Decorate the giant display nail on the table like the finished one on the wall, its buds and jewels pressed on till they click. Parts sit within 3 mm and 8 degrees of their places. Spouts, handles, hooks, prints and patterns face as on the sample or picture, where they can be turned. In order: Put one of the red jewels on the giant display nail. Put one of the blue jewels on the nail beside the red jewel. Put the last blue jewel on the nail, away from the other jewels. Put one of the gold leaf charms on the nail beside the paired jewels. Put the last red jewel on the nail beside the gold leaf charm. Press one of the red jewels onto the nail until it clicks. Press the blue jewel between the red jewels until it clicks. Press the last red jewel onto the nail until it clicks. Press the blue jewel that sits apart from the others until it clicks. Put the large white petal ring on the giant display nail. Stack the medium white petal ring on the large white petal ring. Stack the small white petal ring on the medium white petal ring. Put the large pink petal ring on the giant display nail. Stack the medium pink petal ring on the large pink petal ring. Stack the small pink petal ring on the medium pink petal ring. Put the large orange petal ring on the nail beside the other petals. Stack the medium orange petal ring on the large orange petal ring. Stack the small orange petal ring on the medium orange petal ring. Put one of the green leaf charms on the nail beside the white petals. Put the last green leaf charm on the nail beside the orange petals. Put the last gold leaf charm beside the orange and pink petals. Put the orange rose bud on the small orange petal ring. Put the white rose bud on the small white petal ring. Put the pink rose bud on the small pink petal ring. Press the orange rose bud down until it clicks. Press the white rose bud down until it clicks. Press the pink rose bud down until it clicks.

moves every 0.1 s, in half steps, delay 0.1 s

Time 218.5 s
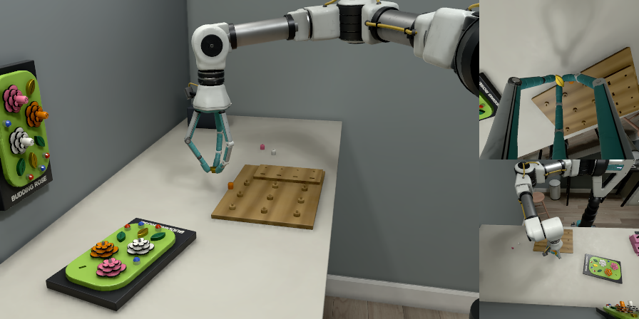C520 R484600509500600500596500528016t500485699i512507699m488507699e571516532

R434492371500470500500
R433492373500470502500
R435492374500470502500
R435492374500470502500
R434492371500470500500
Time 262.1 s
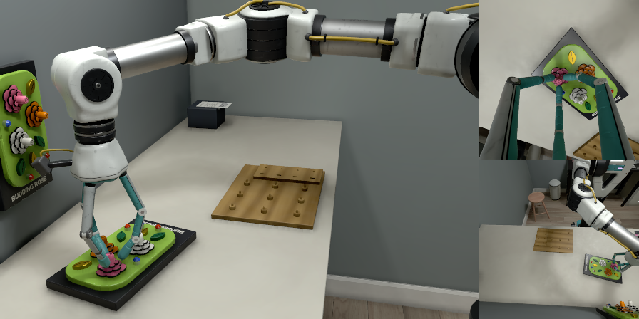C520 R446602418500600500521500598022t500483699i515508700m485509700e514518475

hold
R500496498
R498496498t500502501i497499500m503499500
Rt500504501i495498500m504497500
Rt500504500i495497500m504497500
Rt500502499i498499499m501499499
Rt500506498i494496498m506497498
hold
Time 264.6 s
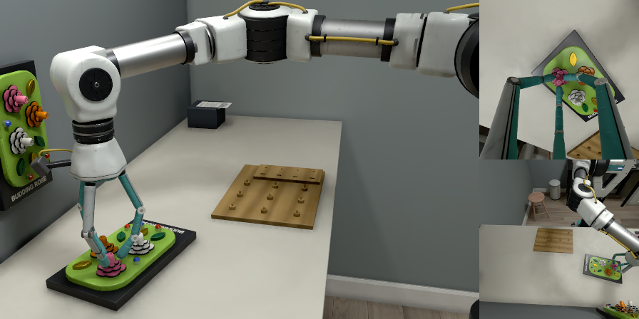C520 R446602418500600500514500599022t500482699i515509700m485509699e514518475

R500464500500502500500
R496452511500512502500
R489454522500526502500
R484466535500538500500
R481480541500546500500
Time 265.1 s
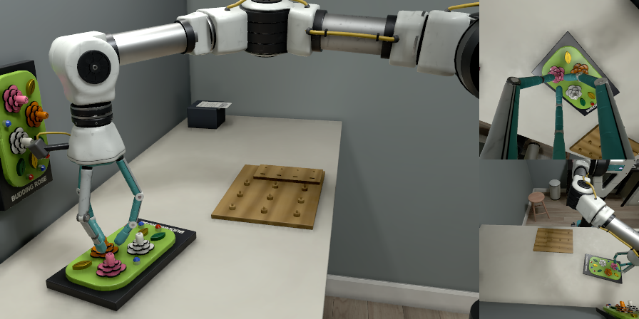C520 R444595421500600500525500597022t500482699i515509700m485509699e515514477

R481492543500548500500
R481500543500548500500
R481504539500544500500
R484510535500538500500
R488514526502528500500
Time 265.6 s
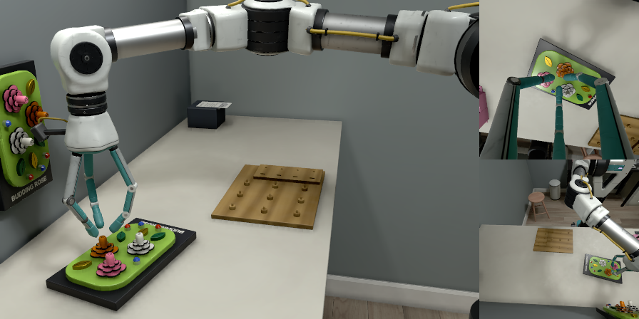C520 R441595429500600500552500585022t500482699i515509700m485509699e515515478

R494516517502520500500
R498512508
R500506502
hold
hold
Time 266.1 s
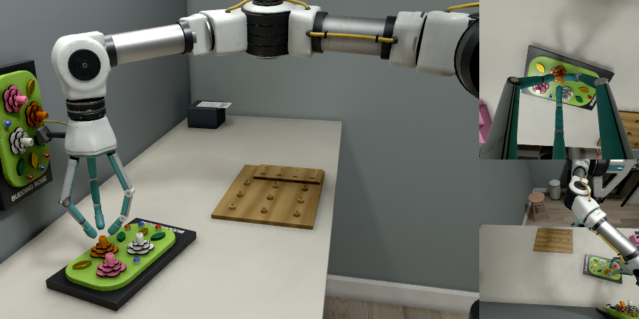C520 R439597433500600500562500579022t500482699i515509700m485509699e515516479

hold
Rt500502500i497498500m502499500
Rt500504500i495497500m504497500
Rt500504500
Rt500504500i495497500m504497500
Rt500504500i495497500m504498500
Rt500504500i495497500m504498500
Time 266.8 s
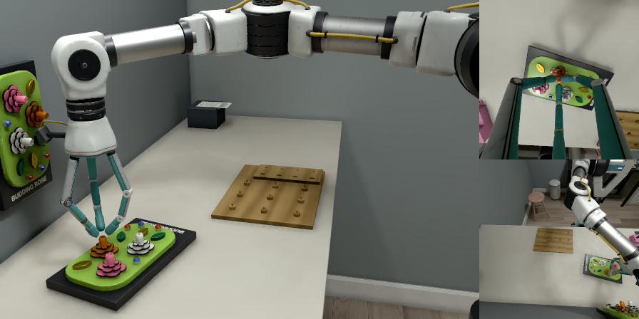C520 R439597433500600500562500579008t500488699i508505700m490505699e515516479

Rt500504500i495497500m504498500
Rt500504500i496497500m504498500
Rt500504500i497498500m504498500
Rt500504500m504498500
Rt500502500m502499499
R502502498t500505498i492495497m507496497
R502504498
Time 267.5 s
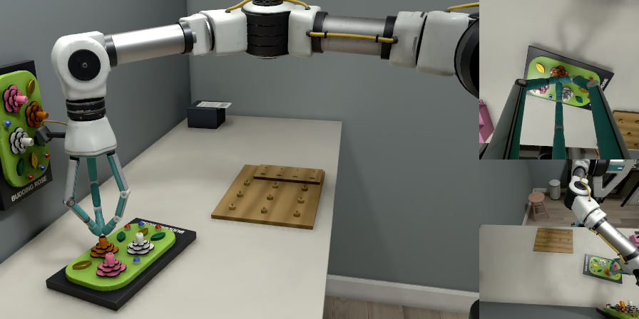C520 R439597433500600500562500579000t500493700i505503701m494503700e515516479

R502508498m507496497
R500508498
R500510498
R501510496
R503514497
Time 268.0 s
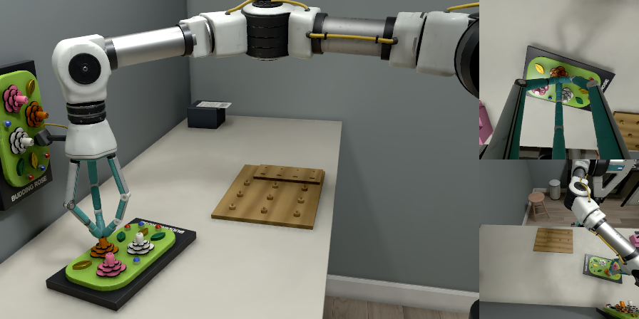C520 R439599433500600500562500579000t500494699i504502700m495503700e515517479

R503518497i493496497
hold
hold
Ri493496498
hold
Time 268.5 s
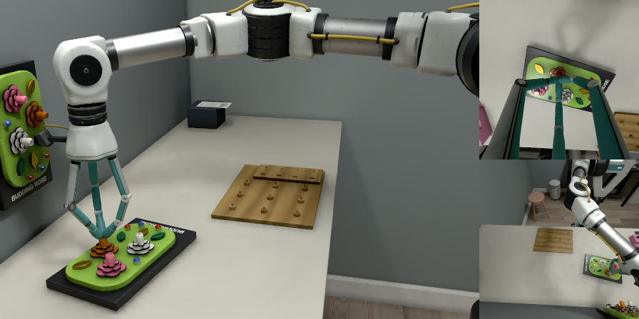C520 R439599433500600500562500579000t500494699i504502699m495502699e515518479

hold
R501500496m506497498
R507486497
R531472500e516476530
R560464505t500504499
R582472509i493496497
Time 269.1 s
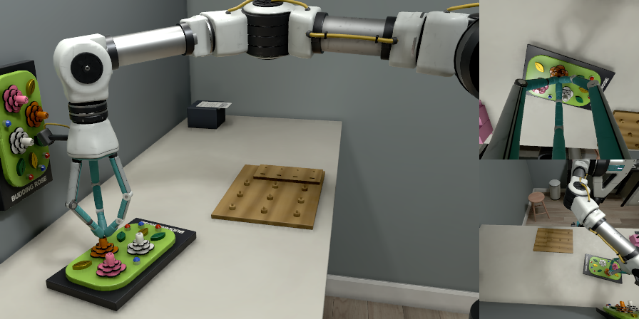C520 R441598433500600500562500579000t500494699i504502700m495503699e516517479

R584494510
R563512509t500504498
R542520505
R522518501i493497497
R511516498
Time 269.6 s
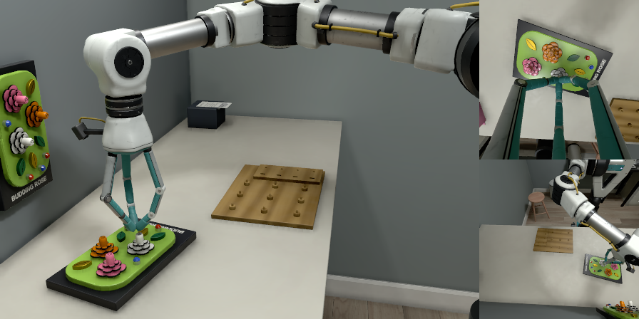C520 R454597435500600500562500579000t500494699i504502700m495503699e522513491

R504514499
R502512498
R500514498
R500516498i494497498
R500516498t500503499m505497498
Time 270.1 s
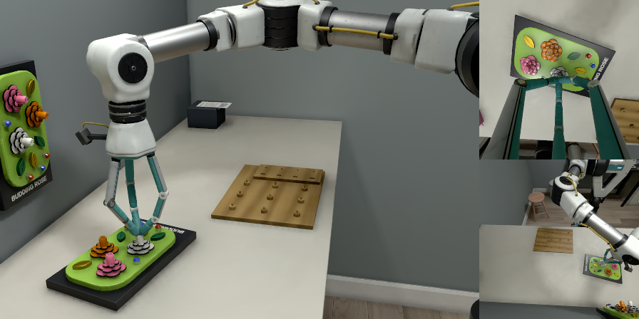C520 R455599435500600500562500579000t500494699i504502699m495502699e522514492

R500516498
hold
hold
R500518498
R500522498
R502524498
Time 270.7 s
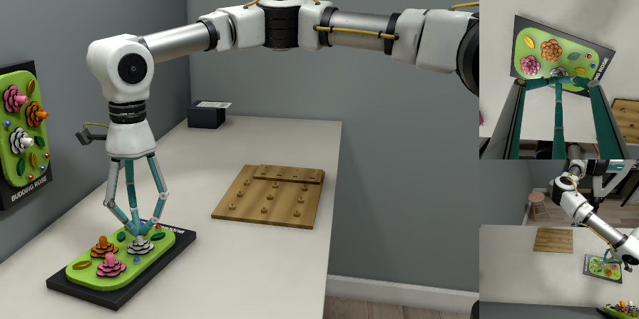C520 R455599435500600500562500579000t500493699i504502699m494502698e522514492

R503526497
R503528497
R501530496
Rt500510496i486492495m513492495
Rt500525488i468482483m531482483
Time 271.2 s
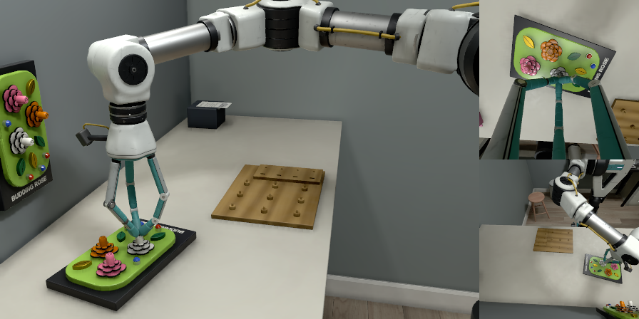C520 R455600435499600500562500579000t500494699i504502698m494502698e522515492

Rt500538479i453473468m547473468
R503528497i453472468
Rt500532484i459475475m541477476
Rt500527488i465478481m535480482
R505518497t500495502i501499503m500501503
R505500497
R496480483i500499502m501501502
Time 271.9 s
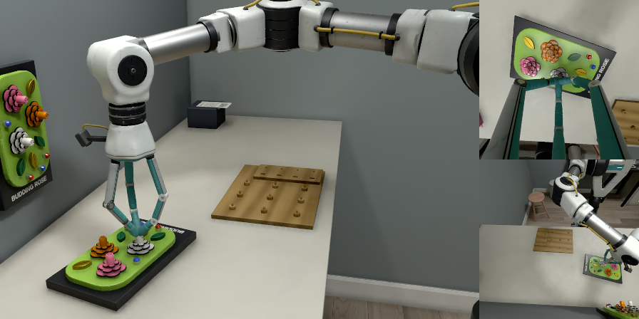C520 R455600435499600500562500579000t500493699i503502698m495501697e522515491

R479462455m502501501
R465460427t500510496i489494495m512495495
R464470421t500500501i499500500m501501500
Rt500503501i498499500m503500500
R489498475t500503501
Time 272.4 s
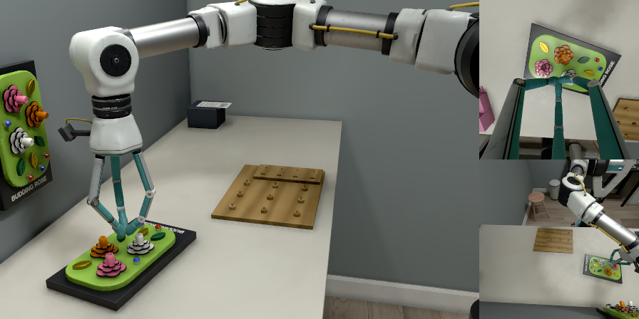C520 R450595426500600500561500579000t500493699i504502699m495501699e518513483

Rt500504499i497498499m503499499
R502498498t500506498i492495497m508496497
R502498498
R496500489t500505498i492495497
R491504476
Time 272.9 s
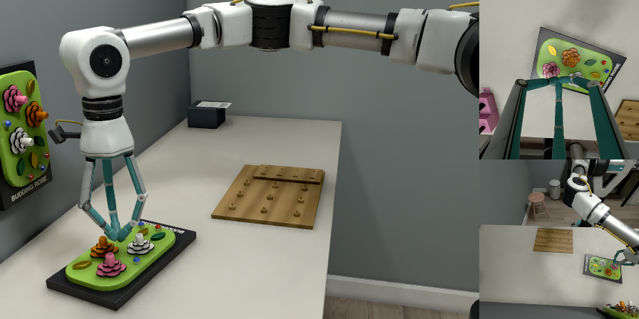C520 R449595423500600500562500579000t500494700i504503700m495502700e516513481

R487512466
R487520466
R491522478
R497520487
R501516494
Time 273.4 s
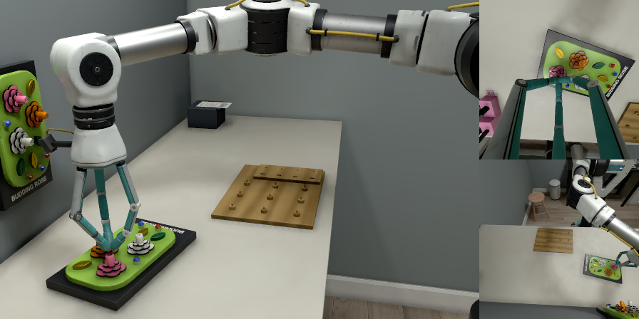C520 R446598418500600500562500579000t500494700i504503700m495502700e514515475

R503512497
R502512498
R502516498i493496497m507497497
R502520498
R502524498
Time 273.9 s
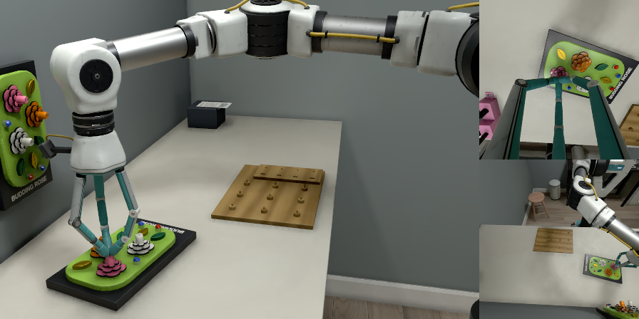C520 R446599418500600500562500579000t500493700i504502699m495502699e514516475

R502526498i494496498m506497498
R502530498t500507497i491495497m508496497
Rt500522490i473484486m527485486
R502530498t500536481i457475472m543476472
Rt500540478i450472466m549473467
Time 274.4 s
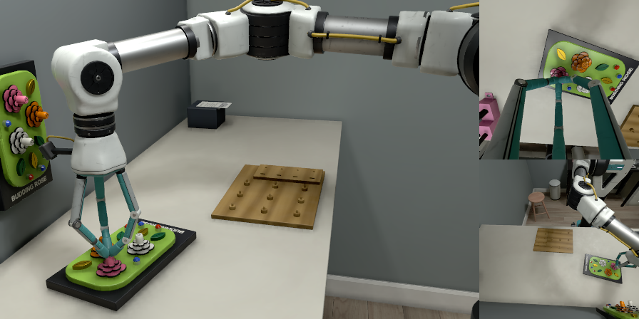C520 R446600418499600500562500579000t500495699i503502698m496501698e514517475

R502528498t500535482i456475473m543476473
Rt500530486i462478479m538479479
Rt500525489i468481484m532482484
R504524499t500520492i474485488m526486488
R504510499t500514495i481488493m520490493
R504490501t500513496i482490494m518491494
R505458503t500515495i481489493m519490493
